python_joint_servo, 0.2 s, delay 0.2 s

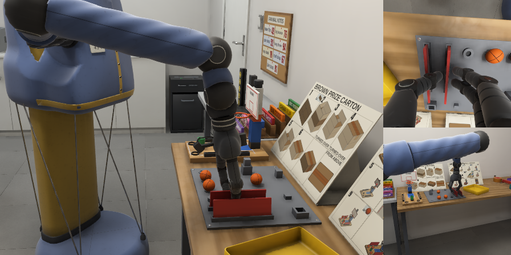R joints 104 44 -115 85 -65 9 5, 907 -355 55, 14 10 -98, -61 79 -1, 20, tips 0 -22 177, 15 21 178, -15 20 178. Torso joints 608. Base. Camera 1294 -1224 534, -49 82 -31, 86 52 2
arm.servo_j([1.809, 0.763, -2.009, 1.487, -1.137, 0.163, 0.081])
arm.gripper.move(0.020)
arm.move_thumb(0.000, -0.022, 0.177)
arm.move_index(0.015, 0.021, 0.178)
arm.move_middle(-0.015, 0.020, 0.178)
torso.move(0.608)
base.move(0.000, 0.000, 0.000)

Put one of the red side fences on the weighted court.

arm.servo_j([1.809, 0.765, -2.008, 1.489, -1.135, 0.162, 0.082])
arm.gripper.move(0.014)
arm.move_thumb(0.000, -0.020, 0.176)
arm.move_index(0.015, 0.019, 0.178)
arm.move_middle(-0.015, 0.019, 0.178)
